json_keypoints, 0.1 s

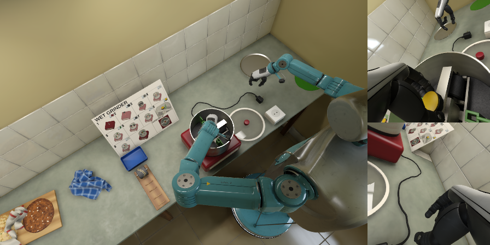R 550 -233 137, 0 0 -100, 71 70 0, 20, tips 15 23 124, 15 71 126, 6 43 75. L 448 180 224, 0 -1 -100, -74 67 -1, 37, tips 16 -19 125, 21 -71 125, 4 -72 125. Base. Camera 89 521 1289, 40 -21 -89, -57 -82 -7
{"right": {"points": [549.4, -233.1, 257.3, 535.6, -247.0, 137.3, 563.7, -219.1, 137.4], "thumb": [14.8, 22.8, 124.4], "index": [15.5, 71.3, 125.6], "middle": [6.1, 43.4, 74.6]}, "left": {"points": [447.7, 180.3, 343.9, 426.7, 198.8, 223.8, 469.3, 160.3, 224.1], "thumb": [15.6, -19.1, 124.6], "index": [21.4, -71.1, 125.4], "middle": [3.6, -71.9, 125.0]}, "base": [0.0, 0.0, 0.000]}

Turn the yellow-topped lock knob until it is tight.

{"right": {"points": [549.6, -233.0, 257.2, 535.7, -246.9, 137.2, 563.9, -219.0, 137.2], "thumb": [14.9, 22.6, 124.4], "index": [15.4, 71.7, 125.5], "middle": [6.1, 43.2, 74.1]}, "left": {"points": [448.4, 180.0, 344.1, 434.3, 192.2, 224.1, 462.8, 166.5, 224.2], "thumb": [17.1, -39.8, 119.1], "index": [20.4, -61.6, 122.4], "middle": [4.6, -69.9, 123.5]}, "base": [0.0, 0.2, 0.000]}
